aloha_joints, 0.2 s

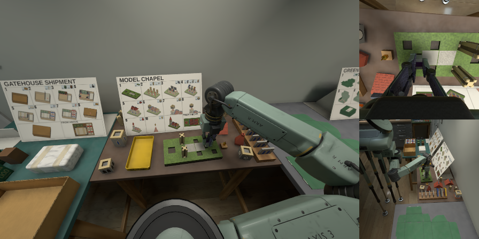R joints 90 99 -75 126 -73 96 35, 562 -162 901, 0 0 -100, -6 100 0, 13. Torso joints 610. Base. Head -5 43. Camera 239 -7 1345, 73 -7 -68, -9 -100 0
[1.573, 1.736, -1.308, 2.194, -1.280, 1.683, 0.602, 0.11, 0.610, 0.000, 0.000, 0.000, -0.089, 0.746]

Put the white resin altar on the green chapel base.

[1.573, 1.735, -1.309, 2.195, -1.282, 1.682, 0.602, 0.00, 0.610, 0.000, 0.000, 0.000, -0.089, 0.746]
